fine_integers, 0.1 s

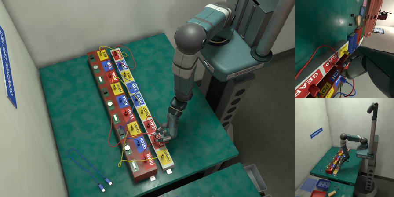R 440 240 84, 78 -15 -61, 5 98 -19, 2, tips 15 34 124, 16 59 126, 7 45 64. Base. Camera 689 729 1226, -21 -51 -83, -92 38 0
43960,23996,8419,-497,22385,-2361,249,1524,3449,12396,1562,5913,12568,673,4482,6416,0,0,0

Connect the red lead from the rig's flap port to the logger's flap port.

43962,23969,8425,-511,22392,-2347,0,1541,4023,12226,1663,5184,12360,667,4488,6373,-4,0,2
